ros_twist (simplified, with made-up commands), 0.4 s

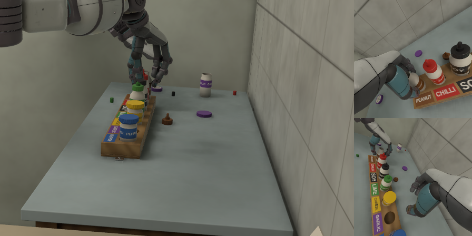R 678 70 216, 0 0 -100, 56 83 0, 46, tips 21 25 153, 34 91 154, 9 91 155. L 577 426 106, 0 2 -100, -96 -28 -1, 50, tips 21 -23 153, 33 -93 155, 9 -94 155. Base. Camera 1040 -1432 554, -17 94 -29, 98 20 7

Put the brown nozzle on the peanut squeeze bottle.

right_twist: {linear: {x: 0.000, y: 0.000, z: 0.000}, angular: {x: 0.00, y: 0.00, z: 0.00}}
right_gripper: {position: 0.046}
right_thumb: {thumb_x: 0.000, thumb_y: 0.000, thumb_z: 0.000}
right_index: {index_x: 0.000, index_y: 0.000, index_z: 0.000}
right_middle: {middle_x: 0.000, middle_y: 0.000, middle_z: 0.000}
left_twist: {linear: {x: 0.000, y: 0.000, z: 0.039}, angular: {x: 0.00, y: 0.00, z: -0.01}}
left_gripper: {position: 0.051}
left_thumb: {thumb_x: 0.000, thumb_y: -0.003, thumb_z: 0.000}
left_index: {index_x: 0.001, index_y: 0.004, index_z: 0.000}
left_middle: {middle_x: 0.000, middle_y: 0.004, middle_z: 0.000}
cmd_vel: {linear: {x: 0.000, y: 0.000}, angular: {z: 0.000}}
